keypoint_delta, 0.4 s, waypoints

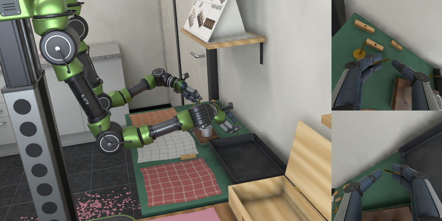R 233 619 1332, 69 65 32, -4 48 -88, 21, tips 0 -19 145, 12 18 147, -12 18 147. L 107 619 1691, 76 65 -7, 33 -47 -82, 20, tips 0 19 145, 12 -18 147, -12 -18 146. Base. Camera 695, -4 37 93, 100 10 0

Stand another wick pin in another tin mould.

R499500499501504492501495509t500505500i500494500m500494500 L500500499498504507503497494t500496500i500505500m500504500 B500500500
